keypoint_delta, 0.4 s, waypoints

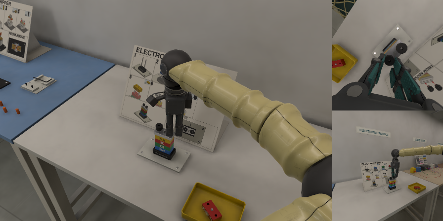R 30 600 631, 0 100 0, 3 0 100, 24. Base. Camera 744, 0 64 77, 100 -1 0

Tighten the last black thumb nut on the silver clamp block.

R496500490484501531513501470 B501500500
